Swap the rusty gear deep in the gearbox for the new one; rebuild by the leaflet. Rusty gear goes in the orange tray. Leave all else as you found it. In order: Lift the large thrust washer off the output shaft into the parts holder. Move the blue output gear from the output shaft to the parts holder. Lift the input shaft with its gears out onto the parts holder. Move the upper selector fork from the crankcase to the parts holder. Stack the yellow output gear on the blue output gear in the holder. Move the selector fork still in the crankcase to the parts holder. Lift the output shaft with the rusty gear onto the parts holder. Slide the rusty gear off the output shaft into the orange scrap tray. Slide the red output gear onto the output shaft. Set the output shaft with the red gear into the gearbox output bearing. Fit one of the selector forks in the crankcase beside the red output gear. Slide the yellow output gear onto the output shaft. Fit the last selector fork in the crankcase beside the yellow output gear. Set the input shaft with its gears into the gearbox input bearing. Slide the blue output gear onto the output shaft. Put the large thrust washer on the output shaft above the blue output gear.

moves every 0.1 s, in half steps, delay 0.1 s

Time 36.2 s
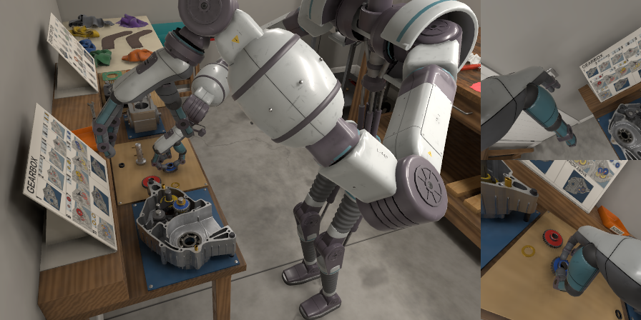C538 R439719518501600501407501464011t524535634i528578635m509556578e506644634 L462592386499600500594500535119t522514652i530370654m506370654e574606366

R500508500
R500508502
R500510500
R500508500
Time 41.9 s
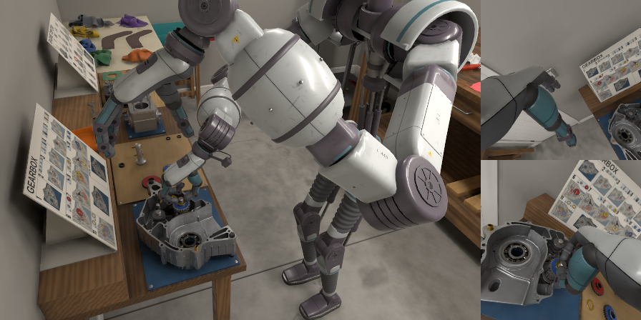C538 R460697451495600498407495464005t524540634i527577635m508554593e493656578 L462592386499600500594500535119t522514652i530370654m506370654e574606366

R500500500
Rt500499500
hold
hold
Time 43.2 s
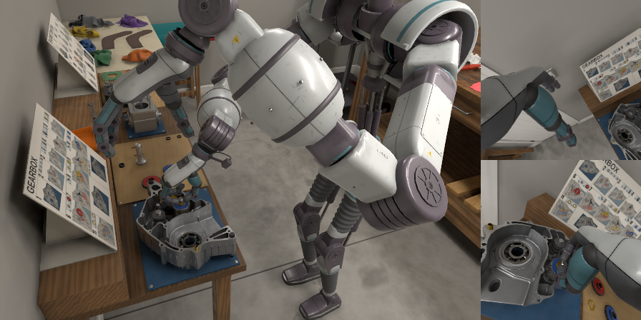C538 R460698451495600498407495464002t524542634i527574636m508554593e493656578 L462592386499600500594500535119t522514652i530370654m506370654e574606366

Rt501507496i501493496m500499496
Rt502510495i502490495
Rm500500496
Rt501510496m500500496
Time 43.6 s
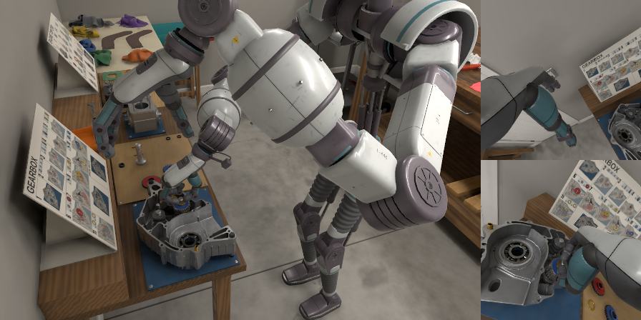C538 R460698451495600498407495464001t524542632i527574635m508553590e494656578 L462592386499600500594500535119t522514652i530370654m506370654e574606366

Rt501507497i501493497m500500496
Rt500504499i500496499m500500496
Rm500500496
Rm500500496
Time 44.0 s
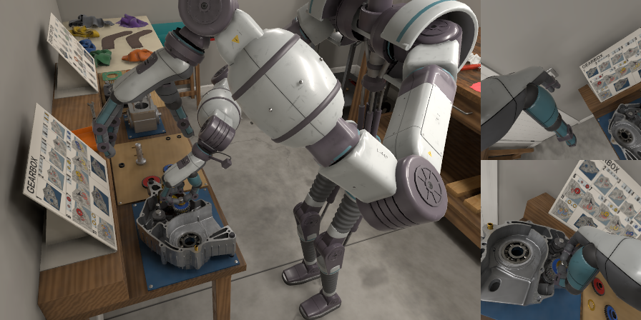C538 R460698451495600498407495464001t524542633i527574635m509554585e494656578 L462592386499600500594500535119t522514652i530370654m506370654e574606366

Rm500500496
hold
Rm500502498
hold
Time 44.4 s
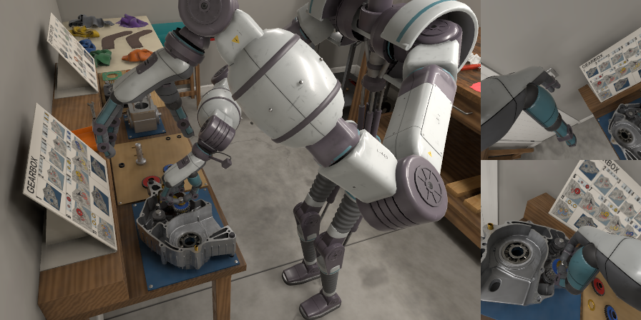C538 R460698451495600498407495464002t524542633i527574635m509555579e494656578 L462592386499600500594500535119t522514652i530370654m506370654e574606366

Rt501505498i501495498
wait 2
Rt500503499i500497499
Rt499500500i499500500
R500498500t500499500i500501500
R500496500t500499500
R500492500t500499500i500501500
R500490500t500498500i500501500
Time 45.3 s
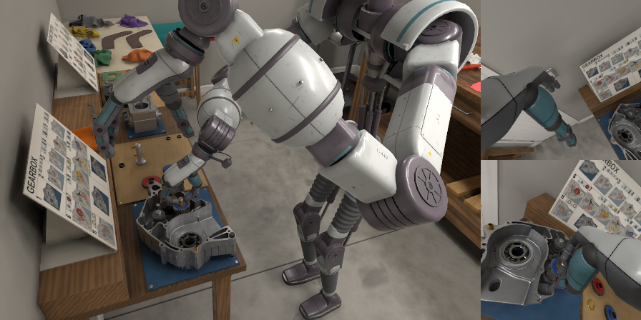C538 R461697451495600498407495464004t524541633i527575636m509556579e493656577 L462592386499600500594500535119t522514652i530370654m506370654e574606366

hold
R500498500t500499500i500501500m500500501
Rm500499507
Rm500500507
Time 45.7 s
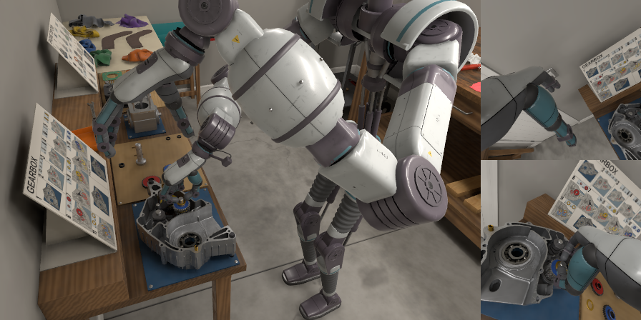C538 R461697451495600498407495464006t524539633i527577636m509555581e493656577 L462592386499600500594500535119t522514652i530370654m506370654e574606366

Rm500500507
R500502502m500500507
R498504502502500500500m500499506
R498508502
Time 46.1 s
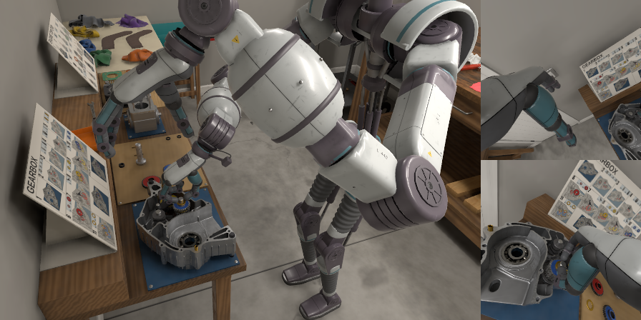C538 R460697451495600498407495464006t524539633i527577636m509555590e493656578 L462592386499600500594500535119t522514652i530370654m506370654e574606366

R500510500m500500502
R500512500
R500512500
R500500500
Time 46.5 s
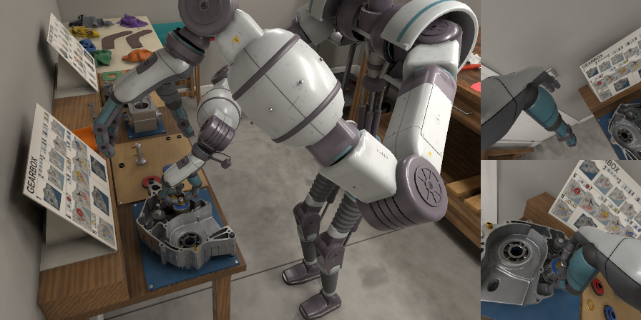C538 R460698451495600499407495464006t524539633i527577635m509554593e494656577 L462592386499600500594500535119t522514652i530370654m506370654e574606366

hold
R500500500
hold
hold
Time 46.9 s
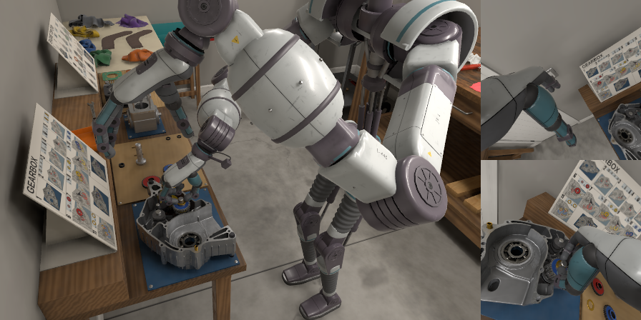C538 R460698451495600499407495464006t524539633i527577635m509554593e494657577 L462592386499600500594500535119t522514652i530370654m506370654e574606366

Ri499501500
hold
hold
R500502500t500502500i500497500
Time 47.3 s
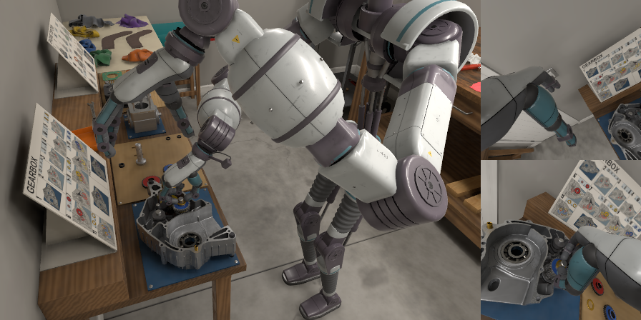C538 R460698451495600499407495464006t524539633i526577635m509555593e494657577 L462592386499600500594500535119t522514652i530370654m506370654e574606366

Rt501505500i501495500
hold
Rt500499500i500498500
Rt500502498i500497498m500500499
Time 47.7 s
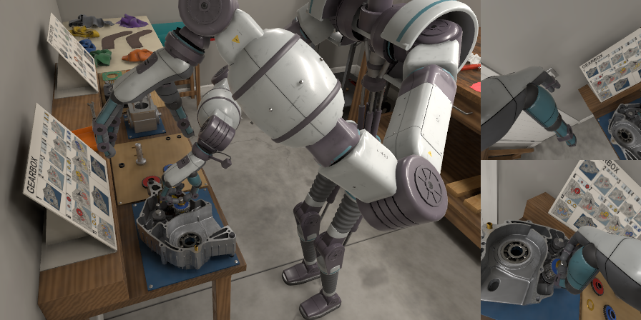C538 R460698451495600499407495464003t524541634i527575636m509555593e494657577 L462592386499600500594500535119t522514652i530370654m506370654e574606366

Rt501506497i501494497m500500496
Rt502511495i502490495
Rt501509497i501492497m500500496
Rt501506498i501494498m500500496
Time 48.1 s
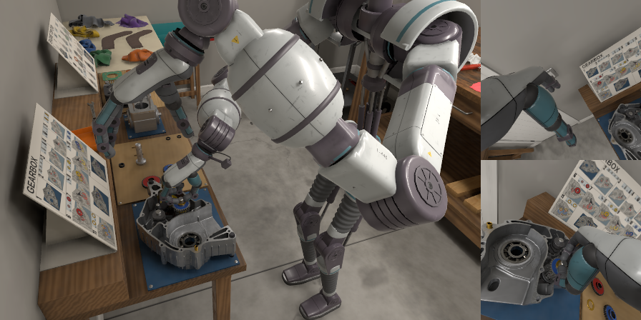C538 R460698451495600499407495464001t524542632i527574635m509555588e494657577 L462592386499600500594500535119t522514652i530370654m506370654e574606366

Rt501503499i501497499m500500496
Rm500500496
Rm500500496
Rm500500496
